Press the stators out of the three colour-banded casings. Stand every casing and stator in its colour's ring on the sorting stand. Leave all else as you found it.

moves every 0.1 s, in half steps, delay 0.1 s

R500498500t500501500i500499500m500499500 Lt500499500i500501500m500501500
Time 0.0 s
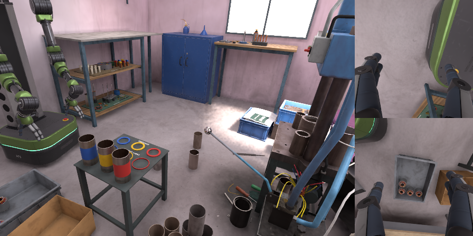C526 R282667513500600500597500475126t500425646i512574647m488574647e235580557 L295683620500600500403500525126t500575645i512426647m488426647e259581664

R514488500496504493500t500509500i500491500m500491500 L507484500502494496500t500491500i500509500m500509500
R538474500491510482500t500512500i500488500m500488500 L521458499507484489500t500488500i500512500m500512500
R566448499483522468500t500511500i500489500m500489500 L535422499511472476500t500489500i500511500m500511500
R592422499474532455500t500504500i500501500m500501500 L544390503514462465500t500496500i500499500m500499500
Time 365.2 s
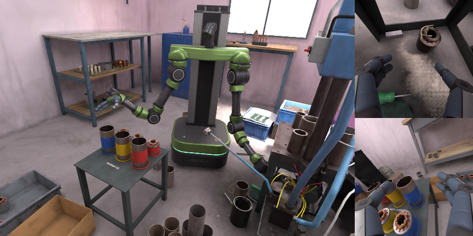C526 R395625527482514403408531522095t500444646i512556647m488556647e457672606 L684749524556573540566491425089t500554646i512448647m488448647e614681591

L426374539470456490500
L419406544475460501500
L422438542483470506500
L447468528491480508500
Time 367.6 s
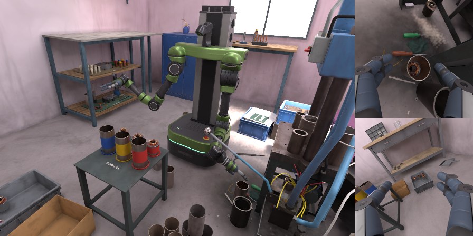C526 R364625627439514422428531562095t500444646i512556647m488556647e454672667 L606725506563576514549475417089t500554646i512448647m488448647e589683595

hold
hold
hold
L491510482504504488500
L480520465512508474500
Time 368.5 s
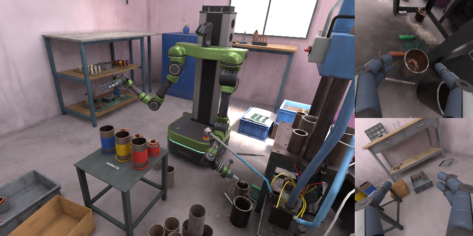C526 R364625627439514422428531562095t500443646i512556647m488556647e455672668 L601729500578561516539473412089t500554646i512448647m488448647e584681584

L452556506539538438500
L488562515546536445500
L517558513547530459500
L532548506541522472500
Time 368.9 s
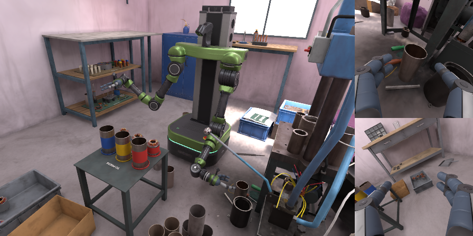C526 R364625627439514422428531562095t500443646i512556647m488556647e455672668 L592735499595530508515479403089t500554646i512448647m488448647e574678573

L527532502528514485500
hold
hold
hold
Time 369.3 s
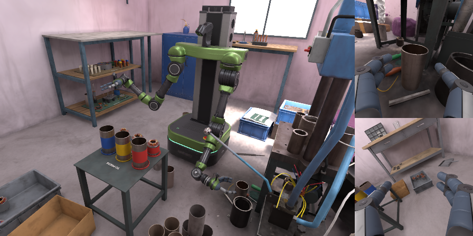C526 R364625627439514422428531562095t500443646i512556647m488556647e455672668 L596742500599512501501499400089t500554646i512448647m488448647e573677571

L503500501501500502500
hold
hold
L500500500
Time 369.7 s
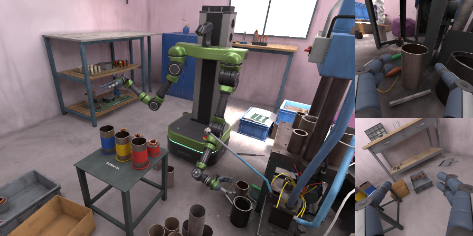C526 R364625627439514422428531562095t500443646i512556647m488556647e455672668 L597743500599512500500500400089t500554646i512448647m488448647e574677571

hold
L504502500
L533510500
L565520502
L590526505
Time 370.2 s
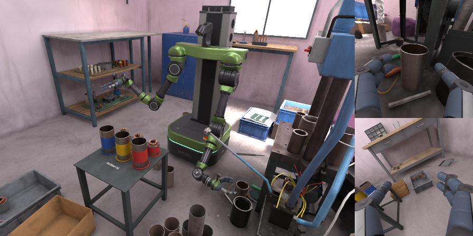C526 R364625627439514422428531562095t500443646i512556647m488556647e455672668 L599743499599512500500500400089t500554646i512448647m488448647e574677571

L596524503t500497500i500504500m500503500
L592520504t500490500i500512500m500511500
L582514503t500489500
L569510501t500489500i500511500m500511500
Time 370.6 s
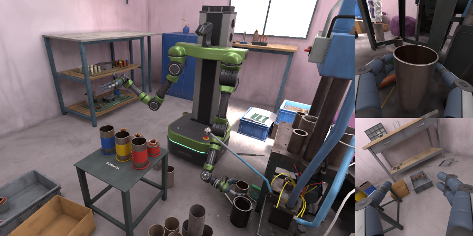C526 R364625627439514422428531562095t500443646i512556647m488556647e455672668 L614747500599512501501500400078t500549646i512454647m488453647e580678573

L555508501t500496500i500505500m500504500
L536504501t500496500i500503500m500504500
Lt500492499i500506499m500506499
Lt500481496i500515498m500515498
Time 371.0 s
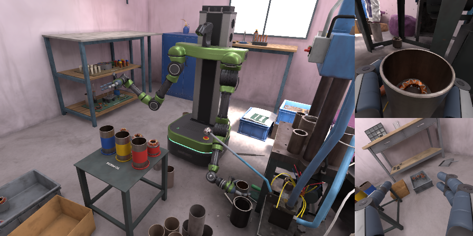C526 R364625627439514422428531562095t500443646i512556647m488556647e455672668 L622748500599512501501500400065t500542646i512461647m488459647e583679574

Lt500495500i500505500m500505500
L500500500i500504500m500505500
Lt500504501i500503501m500504501
hold
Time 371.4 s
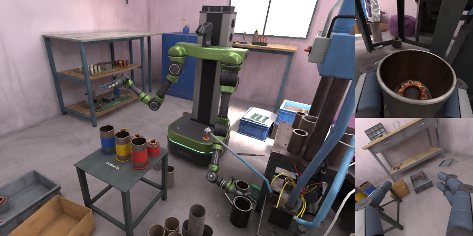C526 R364625627439514422428531562095t500443646i512556647m488556647e455672668 L623748500599512501501500400048t500534646i512469646m488468646e583679574

Li500504500m500505500
Li500505500m500505500
Li500505500m500505500
Lm500505500
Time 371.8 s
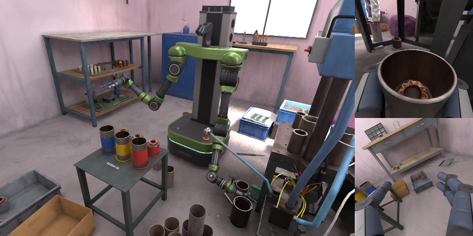C526 R364625627439514422428531562095t500443646i512556647m488556647e455672668 L623748500599512500500500400044t500536645i512474646m488474647e583679575

Li500499500m500505500
Lt500493499i500504499m500505499
Lt500479494i500514495m500514495
Lt500467488i500524491m500523491
Lt500467487i500524491m500525490
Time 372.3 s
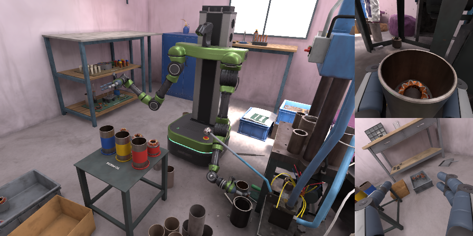C526 R364625627439514422428531562095t500443646i512556647m488556647e455672668 L623748500599512500500500400034t500531644i512481645m488480645e583679575

Li500519494
Li500516496m500521493
Lm500520493
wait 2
L497492499
L497484499
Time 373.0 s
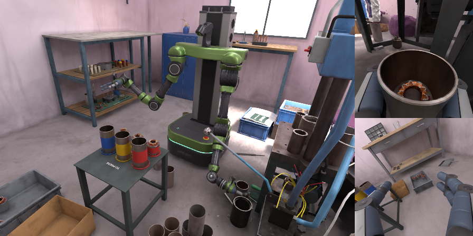C526 R364625627439514422428531562095t500443646i512556647m488556647e455672668 L623748500599512501501500400030t500530643i512483643m488482644e583679574

L497466499
L502444499500500500500
L515420505497494499500i500518494
L535408514497484499500
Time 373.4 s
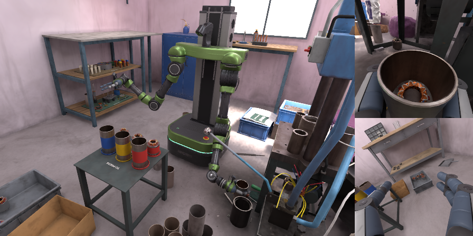C526 R364625627439514422428531562095t500443646i512556647m488556647e455672668 L623745500599511501501500400029t500530643i512483643m488482644e584680578

L561406530493472497500
L586420543492462495500
L602436554491456494500
L609452561491454494500
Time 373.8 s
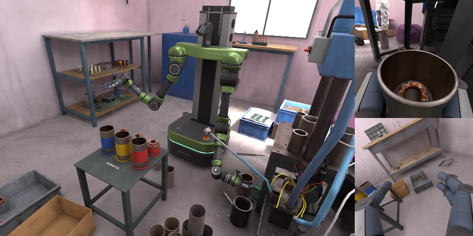C526 R364625627439514422428531562095t500443646i512556647m488556647e455672668 L629734503599509510510499400029t500530643i512484643m488482644e588682586

L612460562490454495500
L613466564490456495500
L616470562487462494500
L618476561487466494500
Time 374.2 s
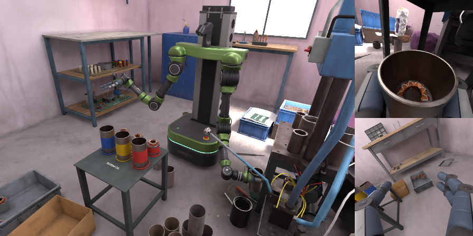C526 R364625627439514422428531562095t500443646i512556647m488556647e455672668 L648726514593505537537492407029t500530643i512484643m488482644e590682585

L622482556485474495500
L624488547486482497500
L628496535486496500500
L630504523487508501500
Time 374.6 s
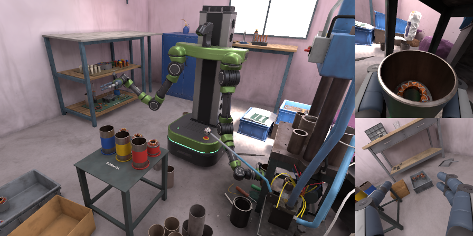C526 R364625627439514422428531562095t500443646i512556647m488556647e455672668 L668724524586503551551485415029t500529643i512484643m488482644e594681583

L628512500490524504500
L621522479495538508500
L605538453504552514500
L583548436513562520500
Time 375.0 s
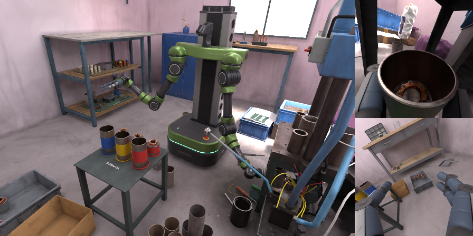C526 R364625627439514422428531562095t500443646i512556647m488556647e455672668 L688726525590504544544482412029t500529643i512484643m488482644e598681582

L557552433521560522500
L534548441524552520500
L517548459518536514500
L507550477
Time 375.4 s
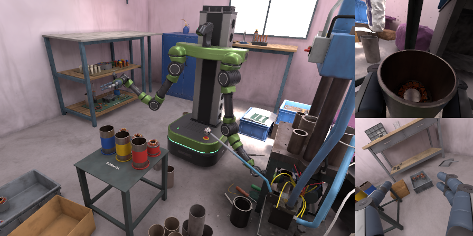C526 R364625627439514422428531562095t500443646i512556647m488556647e455672668 L699735515598509516516495401029t500529643i512484643m488482644e602680582

L501548490
L500544496
L501534497
L503526498
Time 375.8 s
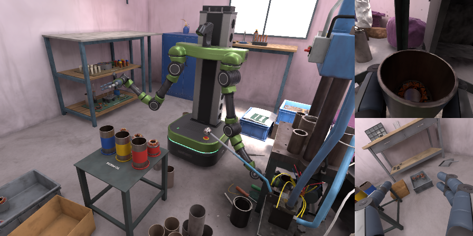C526 R364625627439514422428531562095t500443646i512556647m488556647e455672668 L700742512599510508508500400029t500529643i512484643m488482644e606679577

L503518498
L503516498t500477493i500513496m500515495
Lt500492498i500505499m500506499
L502504499t500501500i500499500m500499500
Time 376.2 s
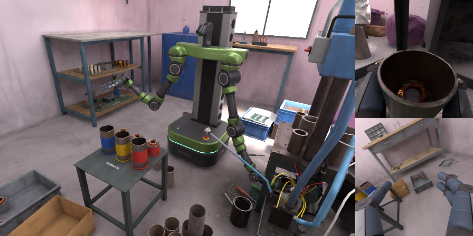C526 R364625627439514422428531562095t500443646i512556647m488556647e455672668 L700748512599510507507500400029t500530643i512484643m488482644e610676571

Lt500502500i500498500m500498500
Lt500502500i500497500m500497500
Lt500502500i500497500m500497500
Lt500513501i500480502m500481501
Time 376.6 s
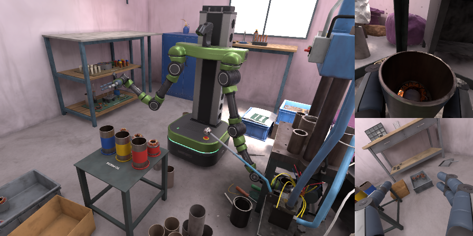C526 R364625627439514422428531562095t500443646i512556647m488556647e455672668 L701747512599511507507499400037t500533644i512480643m488478644e611676570

Lt500525501i500467502m500468501
Lt500521502i500461501m500463500
Lt500510501i500474500m500481501
Lt500500501i500493500m500496500
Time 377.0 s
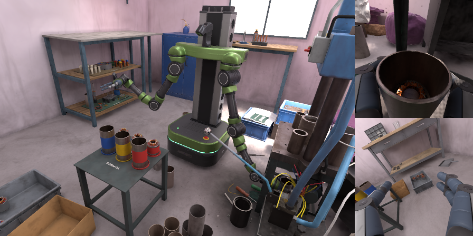C526 R364625627439514422428531562095t500444646i512556647m488556647e455672668 L700748512599512507507499400084t500553645i512452646m488452646e611676571

Lt500497500i500505501
Lt500498500
hold
hold
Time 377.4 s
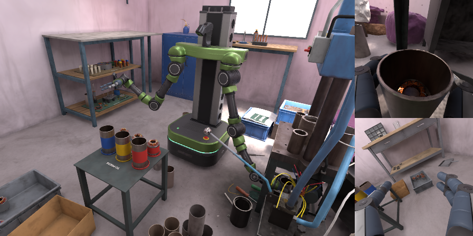C526 R364625627439514422428531562095t500443646i512556647m488556647e455672668 L700748512599512507507500400090t500553646i512445646m488447646e611676571

hold
L494500499t500509500i500492500m500492501
L487498499
L477498498m500493500
L466496498
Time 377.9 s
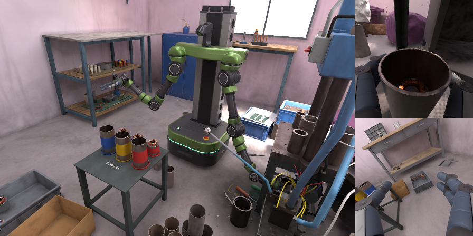C526 R364625627439514422428531562095t500444646i512556647m488556647e455672668 L699748512599512507507500400102t500560646i512441647m488440647e610676571

L446492496
L423488494t500497500i500504500m500503500
L393476491t500496500m500505500
L379458491498498497500i500505500m500505500
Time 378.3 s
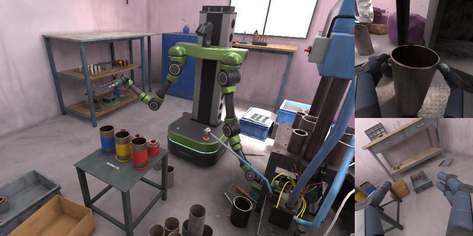C526 R364625627439514422428531562095t500443646i512556647m488556647e455672668 L690747511599513507508500400102t500560646i512441647m488440647e604679576

L419424506490484485500t500496500i500505500m500505500
L477394524482470471500t500496500m500504500
L526378550472454463500t500491501i500506501m500507501
L544382574467446459500t500498500i500501500m500502500
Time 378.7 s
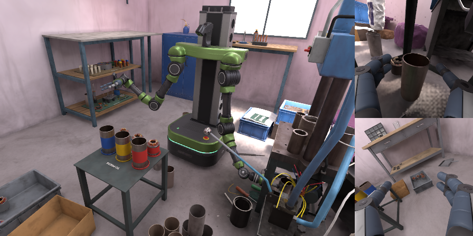C526 R364625627439514422428531562095t500443646i512556647m488556647e455672668 L679734513599505516516493402092t500556646i512447647m488446647e596681585

L531406599466440460500t500491500i500508500m500508500
L508440615466438465500t500502499i500498499m500498499
L473494616475442478500m500498500
L445546605485452495500i500496500
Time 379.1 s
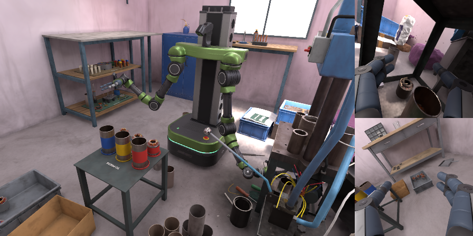C526 R364625627439514422428531562095t500444646i512556647m488556647e455672668 L683720529588492547542469415083t500550646i512450647m488450647e598681583

L427592572505468516500
L421614535518484533500
L434606496526498538500
L451584474525506536500
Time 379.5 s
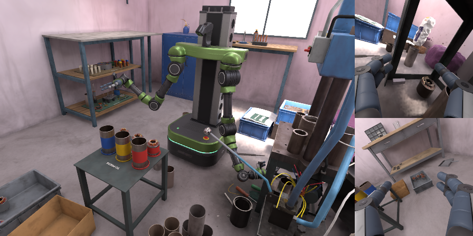C526 R364625627439514422428531562095t500444646i512556647m488556647e455672668 L672733540579497561558475423089t500554645i512447647m488447647e598680579

L471552473518508524500
hold
L496510493504502507500
hold
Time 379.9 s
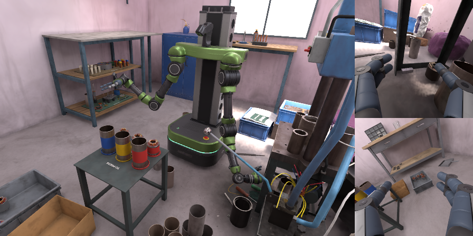C526 R364625627439514422428531562095t500443646i512556647m488556647e455672668 L667742536582501558558490419089t500554645i512447647m488447647e597679574

hold
hold
B500499501
B499494505
L500500500 B499488511
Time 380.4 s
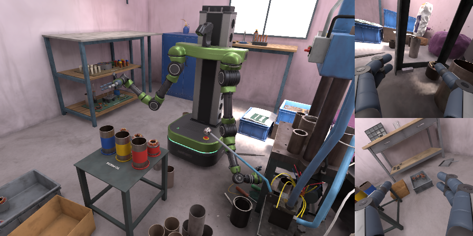C526 R364625627439514422428531562095t500443646i512556647m488556647e455672668 L667742536582501558558491419089t500554645i512447647m488447647e597679574

B498481517
B498474523
B498468529
B498462535
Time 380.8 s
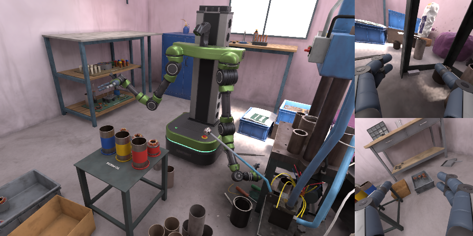C526 R360625622442514419425531559095t500443646i512556647m488556647e448672668 L667742546579502562561491422089t500554645i512447647m488447647e594679581

B497457540
B496451544
B496446549
B497442553
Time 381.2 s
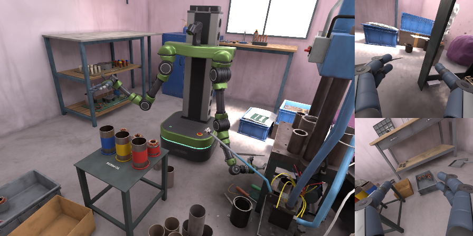C526 R349625611452514413419531550095t500443646i512556647m488556647e432672666 L663742570571502570570491429089t500554645i512447647m488447647e587679596

B497438557
B497434560
B497431563
B497428565
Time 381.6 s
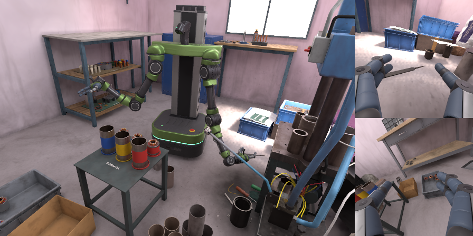C526 R338625595465514408413531538095t500443646i512556647m488556647e409672660 L654742598561501579579491440089t500554645i512447647m488447647e574679616

B497427567
B497425568
B497425569
B497424569
